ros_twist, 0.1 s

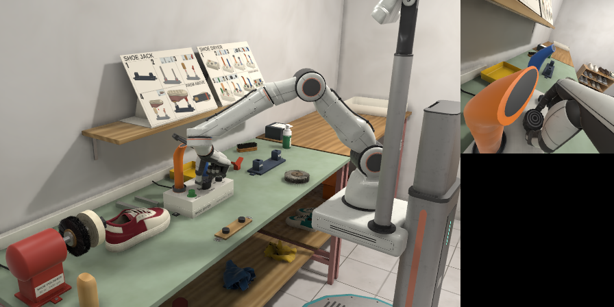R 617 273 96, 27 -2 -96, 8 -100 4, 29, tips 20 31 177, 21 100 178, 9 62 93, -14 58 82, -30 58 74. Base. Camera -459 1454 762, 59 -74 -32, -78 -63 0

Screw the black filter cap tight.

twist: {linear: {x: -0.006, y: 0.007, z: -0.002}, angular: {x: -0.08, y: -0.33, z: -1.49}}
gripper: {position: 0.014}
thumb: {thumb_x: 0.004, thumb_y: -0.021, thumb_z: 0.002}
index: {index_x: -0.011, index_y: 0.021, index_z: 0.008}
middle: {middle_x: 0.000, middle_y: 0.005, middle_z: -0.010}
ring: {ring_x: 0.000, ring_y: 0.000, ring_z: 0.000}
little: {little_x: 0.000, little_y: 0.000, little_z: 0.000}
cmd_vel: {linear: {x: 0.000, y: 0.000}, angular: {z: 0.00}}
